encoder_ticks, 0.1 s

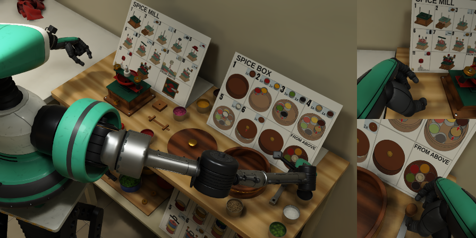R joints 38 74 -72 38 157 -43 -54, 397 -670 47, 9 30 -95, 96 -26 0, 26, tips 15 19 124, 15 75 125, 6 43 75, -10 40 66, -22 39 60. L joints 55 40 -60 54 113 -43 -8, 624 214 126, -7 -67 -74, -99 12 -1, 21, tips 15 -22 124, 15 -72 125, 6 -43 74, -10 -40 66, -22 -39 60. Torso joints 413. Base. Camera -532 -638 1231, 64 25 -72, 36 -93 0
2486,2894,1230,2481,3838,1560,1439,26,15,19,124,15,75,125,6,43,75,-10,40,66,-22,39,60,2676,2509,1367,2667,3337,1555,1955,21,15,-22,124,15,-72,125,6,-43,74,-10,-40,66,-22,-39,60,413,0,0,2048

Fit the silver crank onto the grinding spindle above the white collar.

2475,2880,1236,2470,3844,1565,1428,26,15,18,124,15,76,125,6,44,74,-10,40,66,-21,39,59,2675,2509,1367,2667,3338,1555,1955,22,15,-22,124,15,-72,125,6,-44,73,-10,-40,66,-22,-39,60,413,0,0,2048
